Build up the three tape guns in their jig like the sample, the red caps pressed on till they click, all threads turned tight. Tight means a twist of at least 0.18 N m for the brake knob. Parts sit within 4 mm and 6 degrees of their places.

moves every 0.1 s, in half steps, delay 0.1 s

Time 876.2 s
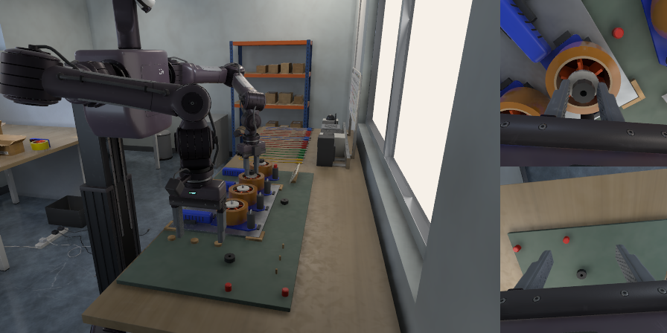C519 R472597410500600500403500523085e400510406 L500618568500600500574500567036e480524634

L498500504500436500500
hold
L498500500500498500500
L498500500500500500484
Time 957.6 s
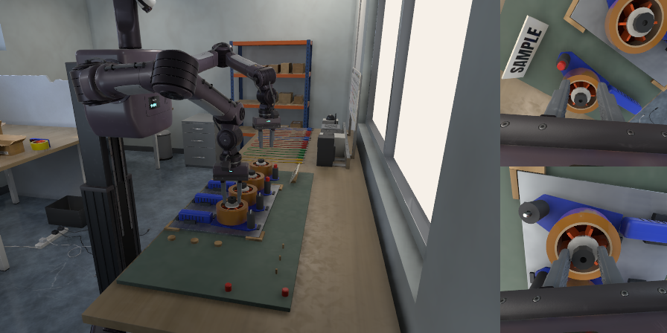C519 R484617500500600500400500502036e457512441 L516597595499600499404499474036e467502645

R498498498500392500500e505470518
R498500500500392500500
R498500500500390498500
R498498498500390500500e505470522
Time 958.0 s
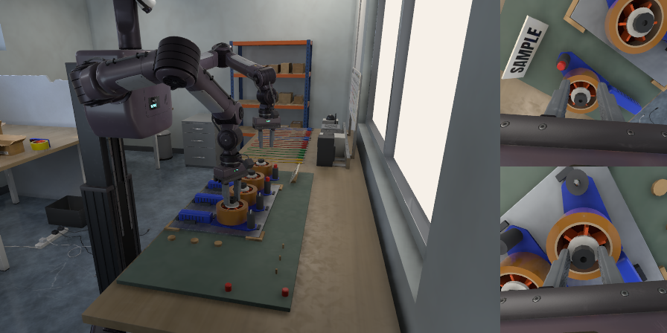C519 R484617500500600500440500420036e458505445 L516597595500600499404499474036e467503645

R498498498500392500500
R498498498500392500500e502482514
R496498498500390500500e500492506
R498500498500390500500e500498502
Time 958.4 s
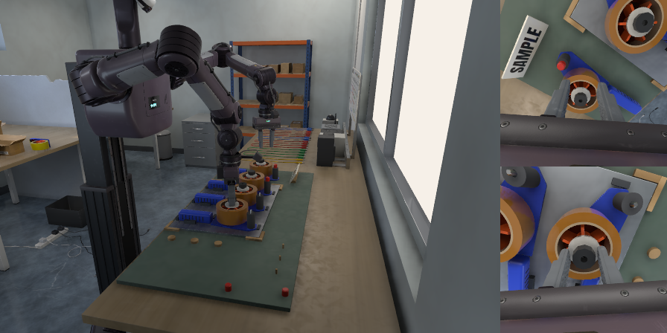C519 R484617500500600500509500400036e458500449 L516597595499600499404499474036e467502645

R498500498500390500500e502498506
R498498498500392500500e502506500
R498498500500392500500e500502496
R498500498500392500500e500502498
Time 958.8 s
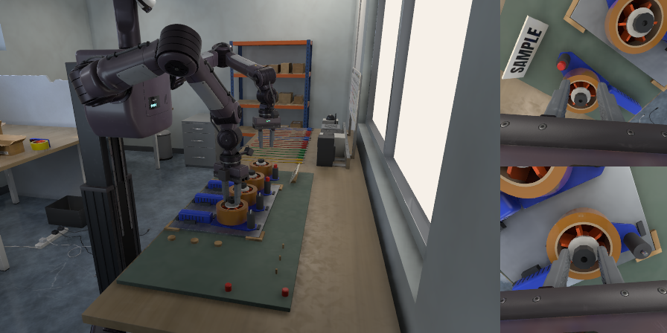C519 R484617500500600500586500448036e458499449 L516597595500600499404499474036e467502645

R498498498500390500500e502500506
R498498500500390500500e502500502
R498500500500390500500e502504500
R498500498500400500500e500500500
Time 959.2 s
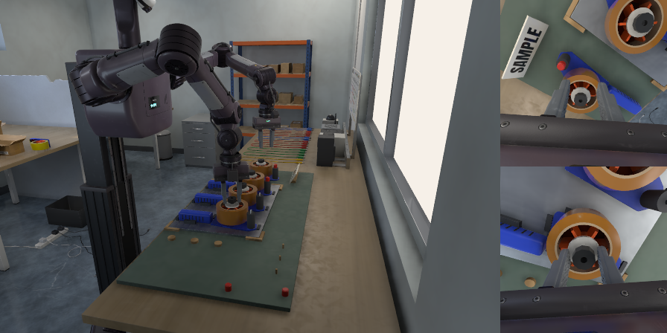C519 R484617500500600500596500529036e458499449 L516597595500600499404499474036e467502645

R498498498500438500500
R498498498500478500500
hold
R496500498500500500483
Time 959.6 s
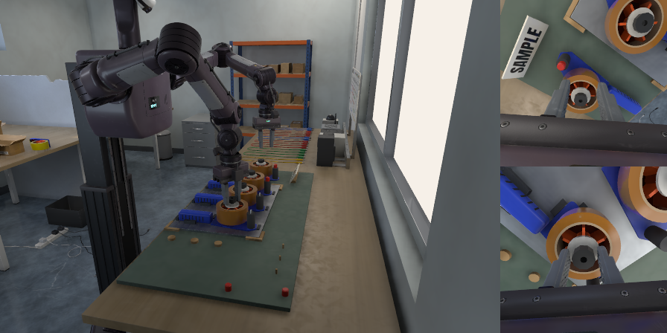C519 R484617500500600500577500563036e458498449 L516597595500600499404499474036e467503645

hold
hold
R498498500
hold
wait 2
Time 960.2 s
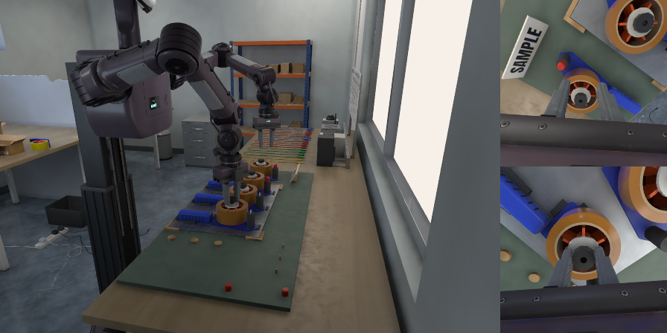C519 R484617500500600500577500563029e458498449 L516597595499600499404499474036e467503645

hold
R498498498500548500500
R498498498500594500500
R498498498502608500500
R498498500502608500500
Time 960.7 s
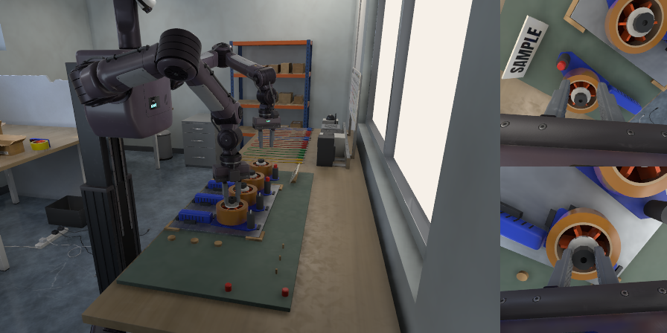C519 R484617500500600500595500532029e458501447 L516597595499600499404499474036e467503645

R498498500500608500500
R498498500500610500500
R496498500500610498500
R496498498500610498500e498524490
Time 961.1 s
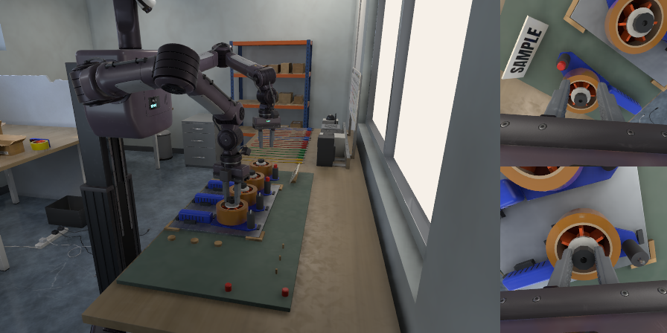C519 R484617500500600500588500452029e457509443 L516597595500600499404499474036e467503645

R496498498500610500500
R498498498500608500500
R498498500500608498500
R498498500500610498500
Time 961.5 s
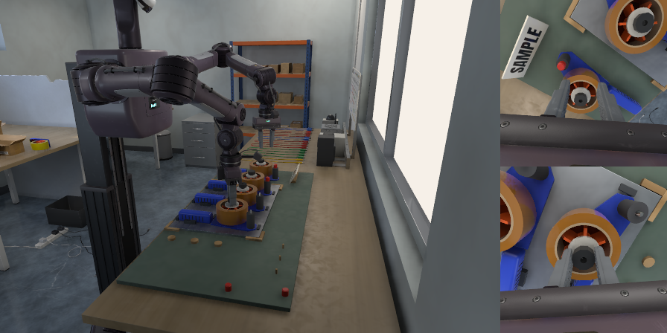C519 R484617500500600500513500401029e457515440 L516597595500600499404499474036e467502645

R498498498500610500500e498520494
R496498498500608500500
R496498500500610500500
R496498500500610500500e502504502
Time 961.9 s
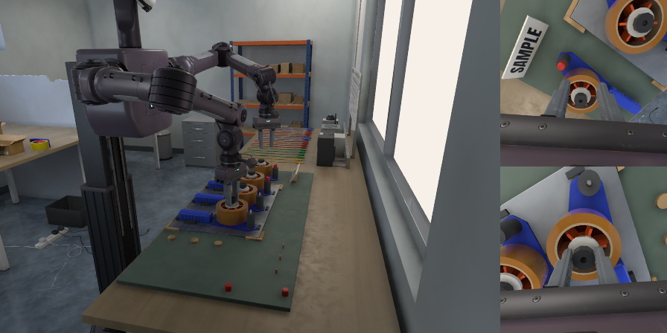C519 R484617500500600500435500424029e456520438 L516597595499600499404499474036e467502645

R498498500500608500500
R498498500500608500500e502498502
R498498498500610500500e502494502
R496498498500610500500
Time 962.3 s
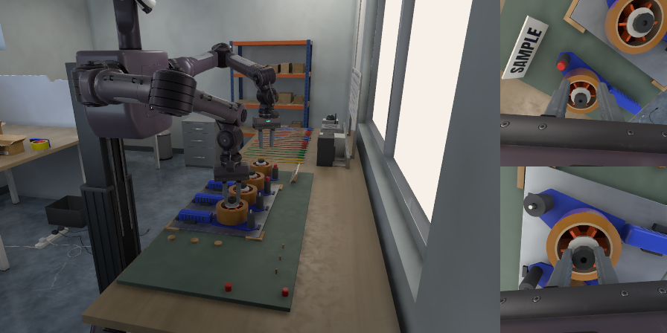C519 R484617500500600500400500498029e455521438 L516597595500600499404499474036e467503645

R496498498500610498500e502498502
R498498498500610500500
R498498498500610500500e502496502
R498498498500610498500e502492502
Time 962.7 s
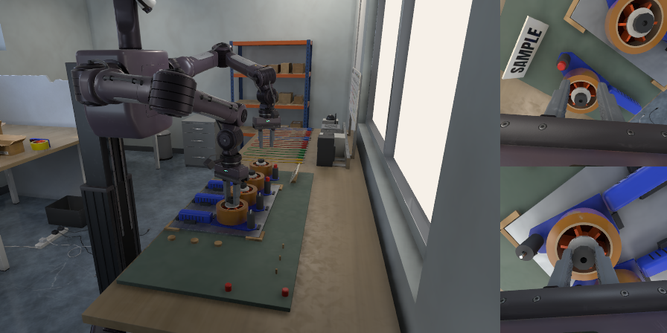C519 R484618500500600500432500573029e455522438 L516597595500600499404499474036e467503645

R498498500500608500500
R498498500500602500510
R496498498500564498507
hold
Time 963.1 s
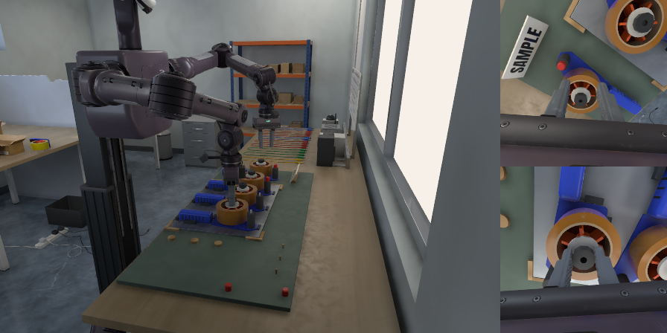C519 R484618500500600500502500600029e455523437 L516597595499600499404499474036e467503645

R496498498500502500500
R498500500
hold
hold
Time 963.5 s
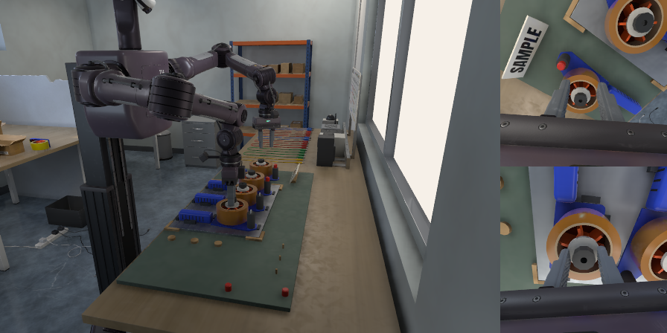C519 R484617500500600500505500600036e455524437 L516597595500600499404499474036e467503645

hold
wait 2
R498498498500454500500e504484506
R498498498500408500500
R498498498500392500500
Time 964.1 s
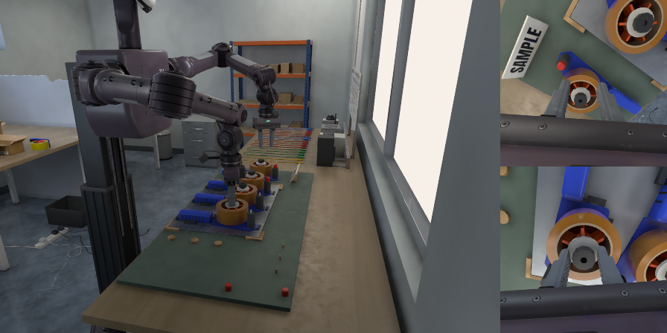C519 R484617500500600500481500598036e455523438 L516597595500600499404499474036e467502645

R496500498500390500500e506474510
R498498500500390500500
R498498500500390500500
R496500498500392500500e504476510
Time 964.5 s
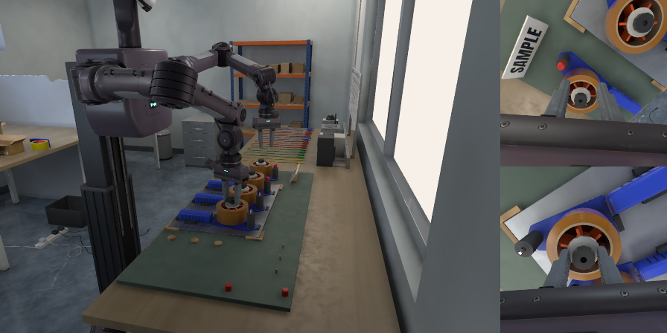C519 R484617500500600500414500551036e456517439 L516597595500600499404499474036e467502645

R496500498500392500500
R498498498500390500500
R498496500500390500500e507470518
R498498498500390500500
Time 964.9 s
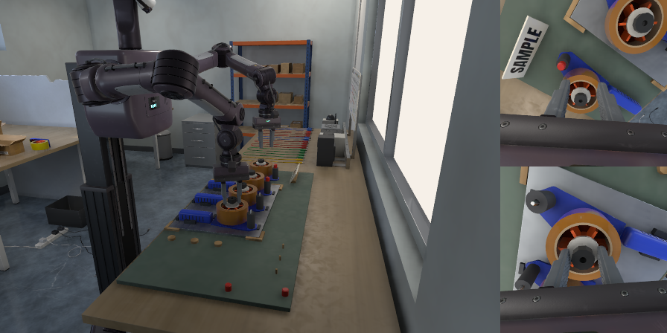C519 R484618500500600500404500471036e457512441 L516597595500600499404499474036e467503645

R498498498500392500500
R496500498500392500500e505472520
R498500498500390500500
R498498500500390500500
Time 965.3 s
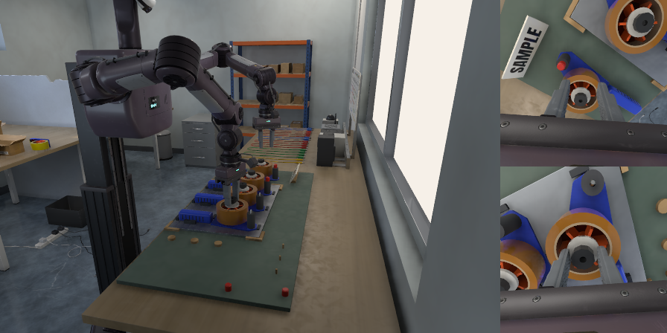C519 R484618500500600500458500409036e458505445 L516597595499600499404499474036e467502645

R498498498500392500500
R498498498502392500500e500486510
R498498498502392500500e500494504
R498500498500392500500e502502502
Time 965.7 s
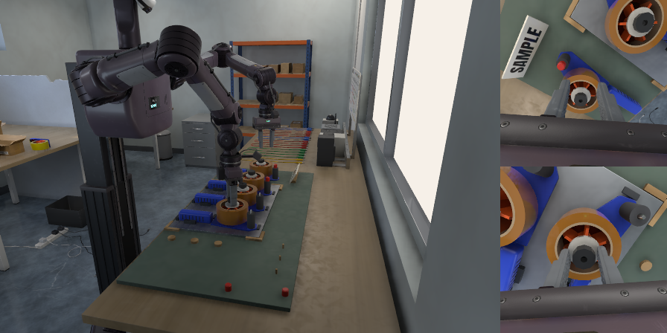C519 R484617500500600500539500408036e458500448 L516597595500600499404499474036e467503645

R498500498500390500500e502500504
R498498500500390500500e502502504
R498498500500390500500e502504500
R498498498500390500500e502502502
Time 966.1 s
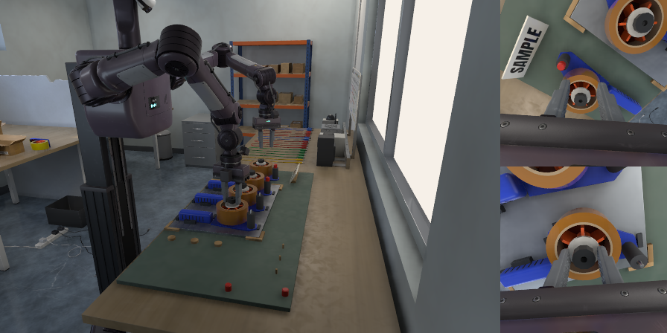C519 R484617500500600500595500467036e458499449 L516597595499600499404499474036e467502645

R498500498500390500500e500502496
R496500498500392500500
R496500498500400500500
R498498500500436500500
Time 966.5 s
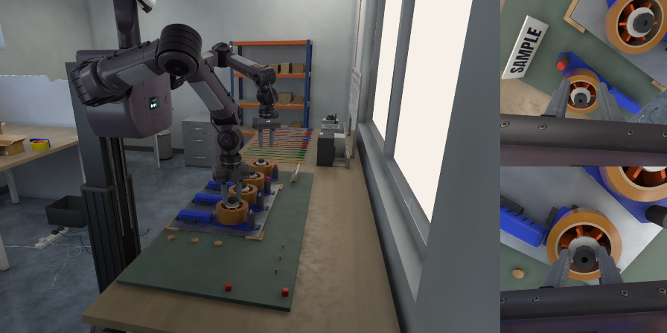C519 R484618500500600500588500547036e458499449 L516597595499600499404499474036e467502645

R498498500500478500500
R498498498
R498498496500502500484
hold
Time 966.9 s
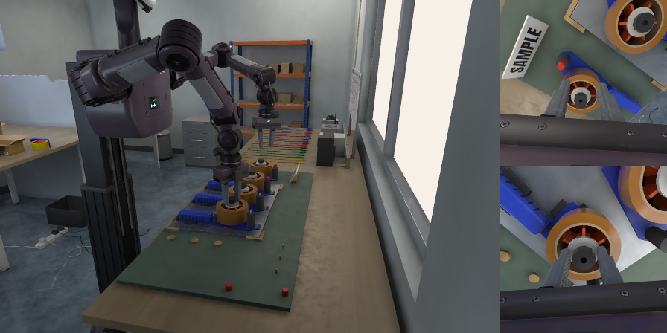C519 R484617500500600500578500563036e459497451 L516597595500600499404499474036e467502645

hold
hold
hold
hold
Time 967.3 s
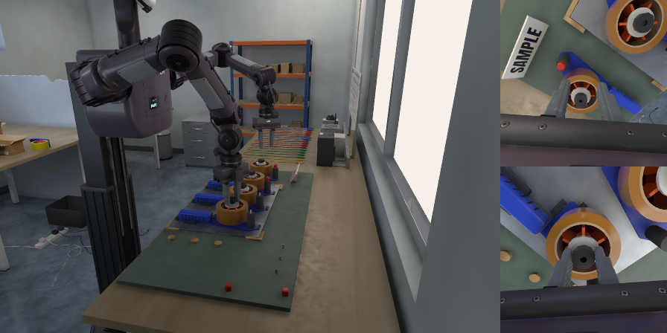C519 R484617500500600500578500563029e459497451 L516597595499600499404499474036e467502645

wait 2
R496500500500546500500
R496500500502592500500
R496500500502608498500
R496500500500610498500
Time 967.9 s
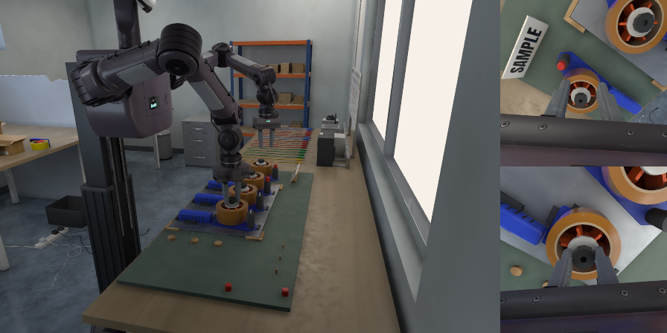C519 R484617500500600500594500533029e458500448 L516597595499600499404499474036e467502645

R498500498500610500500
R498500498502608498500
R498500498500608498500
R498500498500610500500e500530492
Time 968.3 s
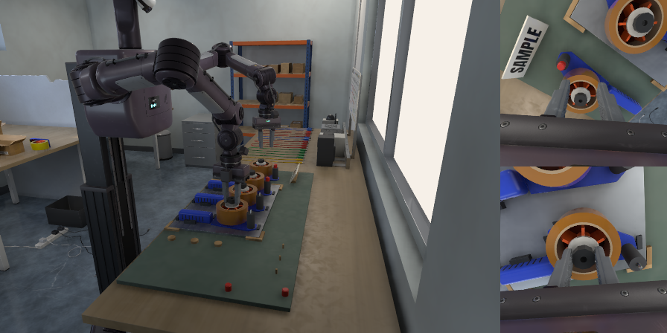C519 R484617500500600500588500452029e458507443 L516597595500600499404499474036e467502645

R498500500500610500500
R498500500500610500500
R498500498500610500500
R498500498500608500500e498520494
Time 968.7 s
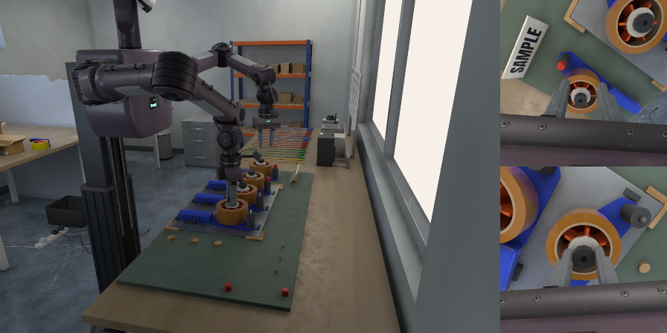C519 R484618500500600500522500403029e457513440 L516597595500600499404499474036e467502645

R498500498500608500500
R498500498500610500500
R498500498500610500500
R498500498500610500500
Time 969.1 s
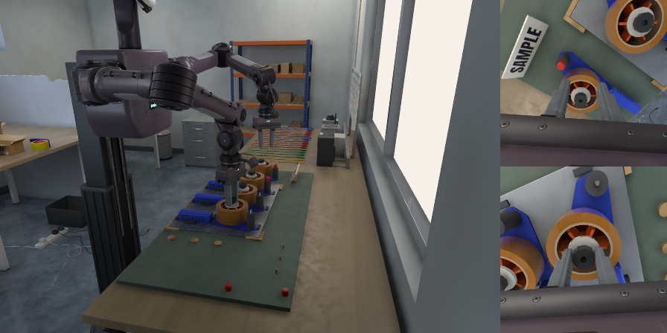C519 R484618500500600500443500418029e456519438 L516597595500600499404499474036e467502645

R498500498500608500500e502502502
R498500498500608500500e504494506
R498500498500610500500e502496502
R498500498500610500500e502498502
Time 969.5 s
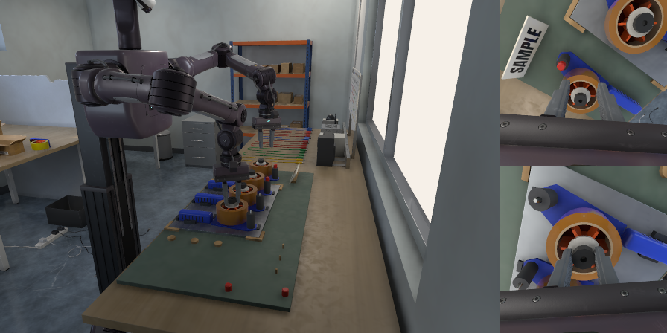C519 R484618500500600500401500487029e455521438 L516597595500600499404499474036e467502645

R498500498500608500500
R496500498500608500500e500502500
R496500498500610500500e504496506
R496500500500610500500
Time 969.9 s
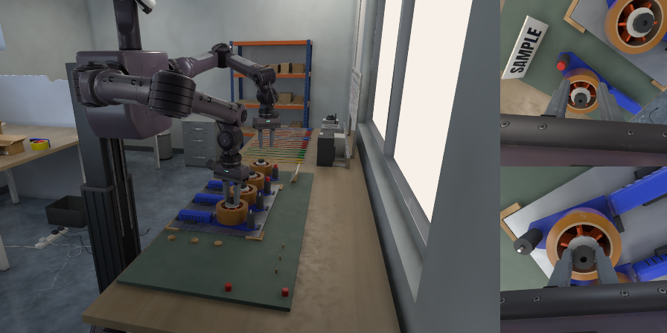C519 R484618500500600500418500557029e455522438 L516597595500600499404499474036e467502645

R498500500500610500500
R498500500500602500510e498518498
R496500500500562500507
R498500500500520500500
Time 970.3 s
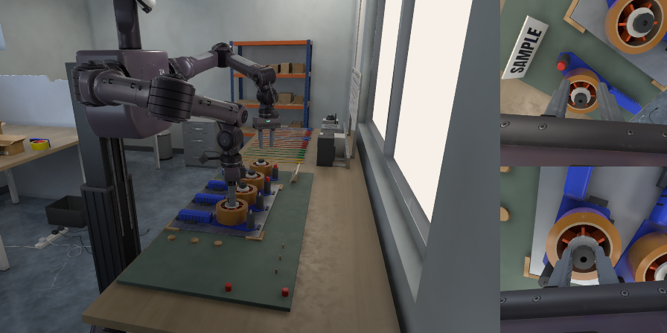C519 R484618500500600500496500600029e455525437 L516597595500600499404499474036e467503645

hold
hold
hold
R496498498
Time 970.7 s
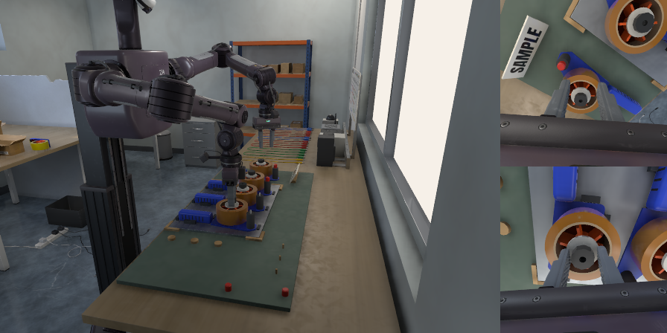C519 R484618500500600500505500600036e455525437 L516597595500600499404499474036e467503645

hold
hold
R498498500500454500500
R498498500500408500500e510464512
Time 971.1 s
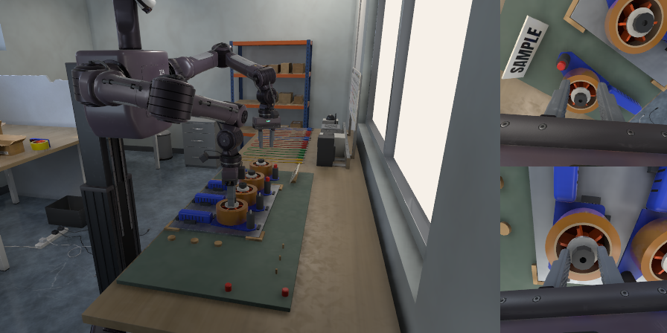C519 R484618500500600500505500600036e455525437 L516597595500600499404499474036e467503645

R498498498500392498500e511452516
R498498498500390500500
R496500500500390500500
R498500498500390500500
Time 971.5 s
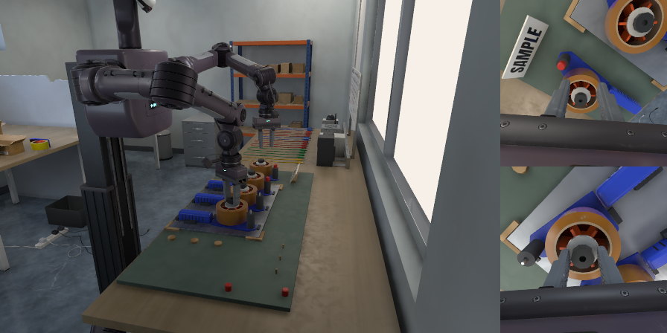C519 R484618500500600500434500576036e456517439 L516597595500600499404499474036e467502645

R498498498500390500500
R498498498500392500500
R496500498500392500500
R498498500500392500500e504470512
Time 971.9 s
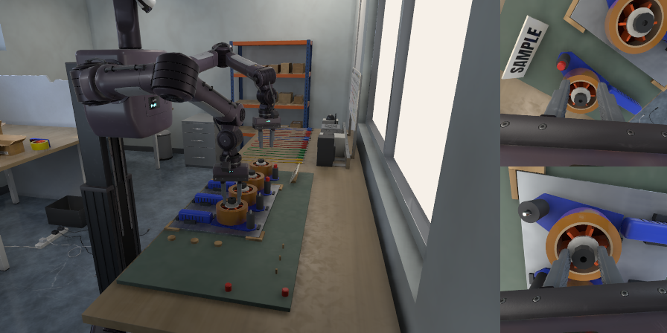C519 R484618500500600500400500502036e457513441 L516597595499600499404499474036e467502645

R498498498500390500500
R498498498500390500500
R496500498500390500500e505470520
R498498498500392500500
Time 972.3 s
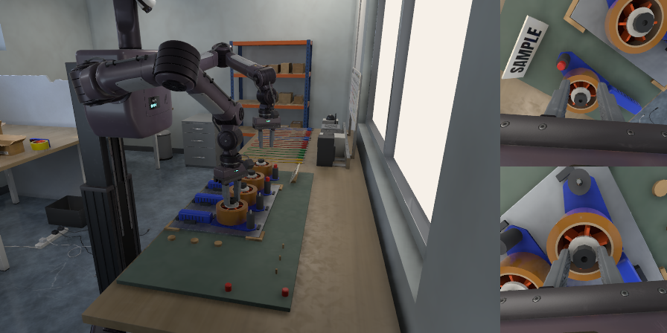C519 R484618500500600500440500420036e458507444 L516597595500600499404499474036e467502645

R498498500500392500500
R498498498500392500500
R498498498500392500500
R498498498500390500500e502496506
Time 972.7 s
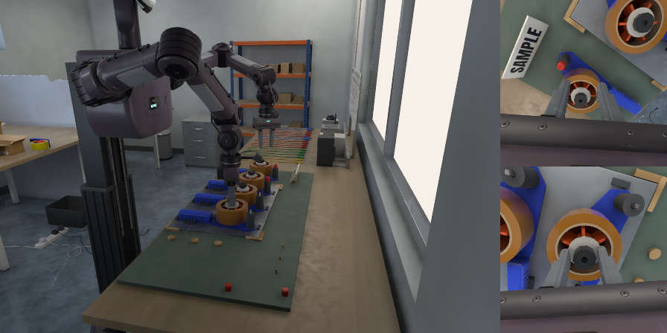C519 R484618500500600499508499400036e458501448 L516597595500600499404499474036e467503645

R496500498500390500500e500502496
R498500498502392500500e500504498
R498500498500390500500e500504496
R498498500500390500500e502502502
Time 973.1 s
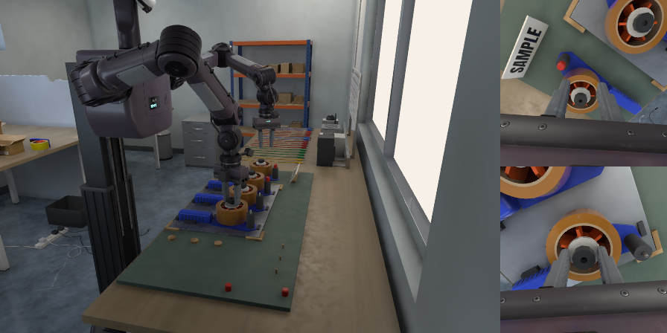C519 R484618500500600500586500448036e458500449 L516597595499600499404499474036e467503645

R496498500500392500500e502500504
R498498498500392500500e502500506
R498500498500390500500e502508502
R498500498500398500500
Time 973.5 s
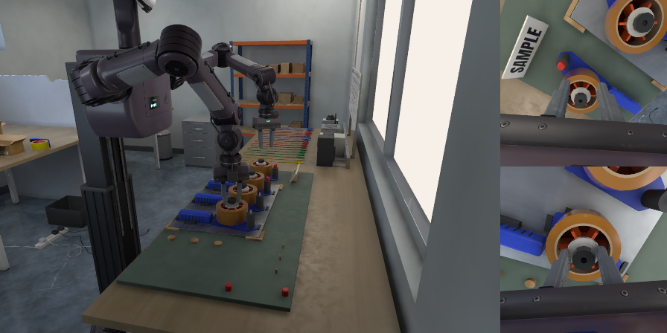C519 R484618500500600500596500529036e458499449 L516597595500600499404499474036e467502645

R498500498500438500500
R498498500500478500500
hold
R498498498500502500484
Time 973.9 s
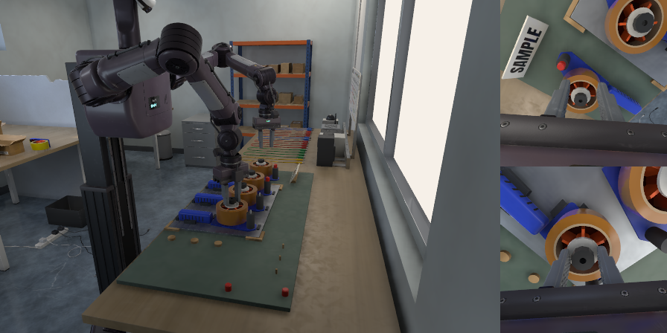C519 R484618500500600500577500563036e459498450 L516597595500600499404499474036e467502645

hold
hold
hold
hold
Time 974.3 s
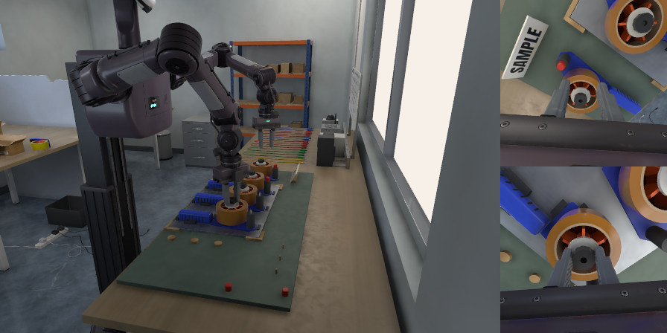C519 R484618500500600500578500563029e459498450 L516597595500600499404499474036e467502645

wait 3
R498500500500546500500
R498500500500592498500
R498500498500608498500
R498500498502610500500
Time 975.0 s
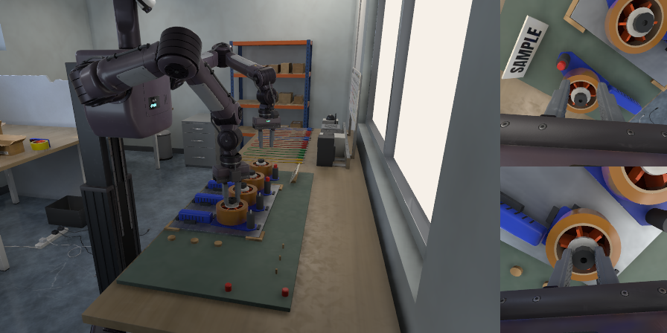C519 R484618500500600500591500542029e458501448 L516597595500600499404499474036e467502645

R498500498502610498500
R496500498500608498500
R496500498500608500500
R496500500500610500500
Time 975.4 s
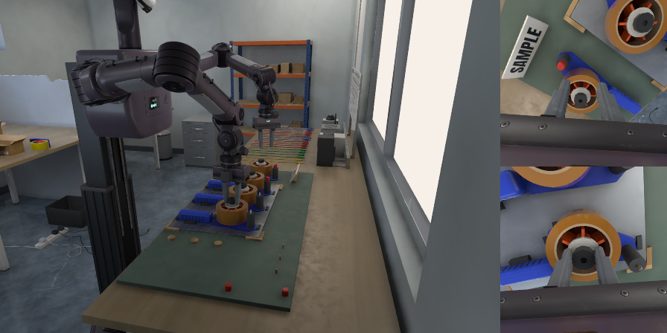C519 R484618500500600500588500452029e458509443 L516597595500600499404499474036e467502645

R496500500500610500500e498524490
R496500500500608500500
R496500500500608500500
R496500500500610500500
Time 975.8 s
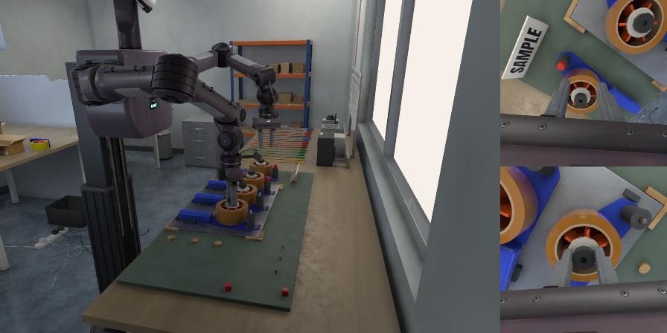C519 R484618500500600500523500403029e457515440 L516597595500600499404499474036e467503645

R496500500500610500500
R496500500500608500500e498522496
R496500500500608500500
R496500500500610500500e502502502
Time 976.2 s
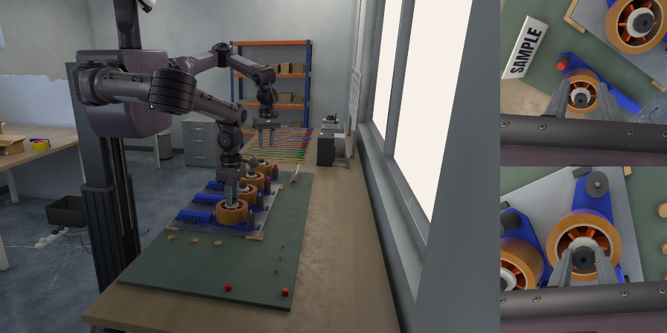C519 R484618500500600500443500418029e455520438 L516597595500600499404499474036e467502645

R496500500500610500500
R496500500500608500500e500506500
R496500500500610500500e504496506
R496500500500610500500
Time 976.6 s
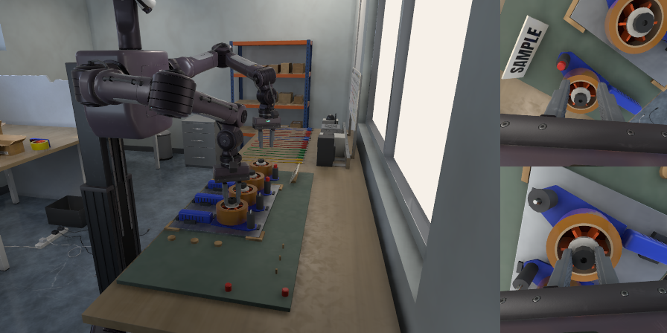C519 R484618500500600500401500487029e455522437 L516597595500600499404499474036e467503645

R498500500500608500500e502498502
R498500500500610500500e504496506
R498500500500610500500e500506500
R498500500500610500500e502498502
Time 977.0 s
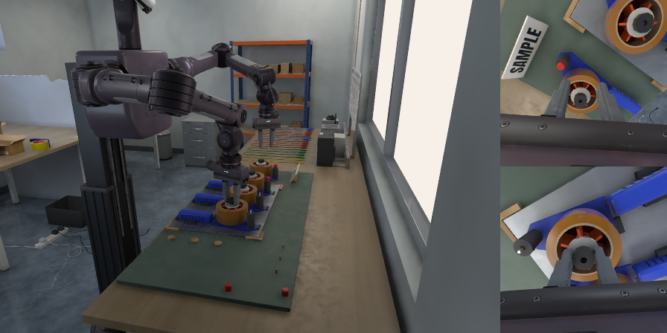C519 R484618500500600500424500565029e455521438 L516597595500600499404499474036e467503645

R496500498500610500500
R498500498500602500510
R498500498500562500507
R498498498500522500500
